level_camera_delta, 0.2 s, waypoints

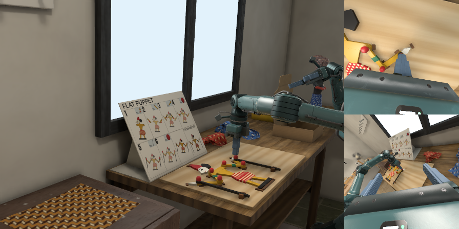R 587 194 1663, -90 28 -33, -21 40 89, 110. L 277 460 1418, -1 100 0, 60 0 80, 0. Base. Camera 514, 1 22 98, 100 -4 0

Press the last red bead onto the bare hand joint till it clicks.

R498500501500500500500 L500493498500500499500 B500500500
